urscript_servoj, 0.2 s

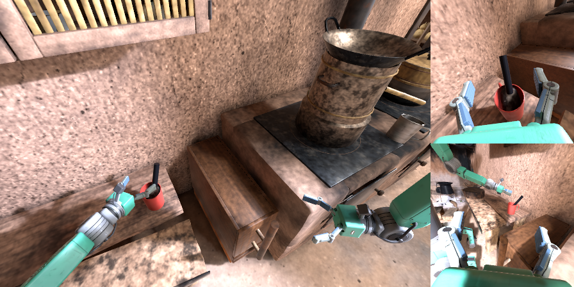R joints 84 58 11 97 56 -75 1, 311 -352 269, 39 92 -7, 91 -40 -12, 116. L joints 20 23 135 74 -13 -2 45, 617 145 193, 82 -53 -24, -54 -84 0, 102. Torso joints 232. Base. Camera 122 -23 829, 69 -18 -70, -25 -97 0
servoj([1.4586, 1.0129, 0.1915, 1.6997, 0.9777, -1.3145, 0.0154]) # right
rq_move(0) # right
servoj([0.3517, 0.4077, 2.3638, 1.2831, -0.2282, -0.0321, 0.7778]) # left
rq_move(30) # left
set_torso([0.232])
set_base([0.000, 0.000, 0.0000])

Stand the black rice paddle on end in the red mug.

servoj([1.4579, 1.0125, 0.1919, 1.6983, 0.9782, -1.3150, 0.0164]) # right
servoj([0.2782, 0.4770, 2.3918, 1.4129, -0.2236, -0.0027, 0.7751]) # left
rq_move(0) # left
set_base([0.000, 0.000, 0.0001])
